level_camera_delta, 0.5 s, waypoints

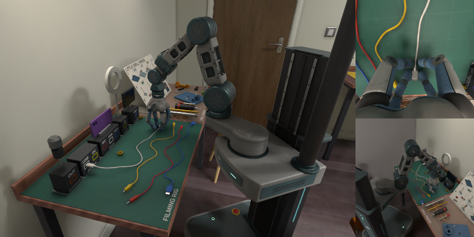R -96 541 973, -1 100 -2, -45 2 89, 28, tips 0 -22 157, 25 0 158, 0 25 157, -23 0 157. Base. Camera 1361, 0 46 89, 100 0 0

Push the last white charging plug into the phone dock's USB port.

R500501500500500500478t500505498i492500497m500493497r507500497
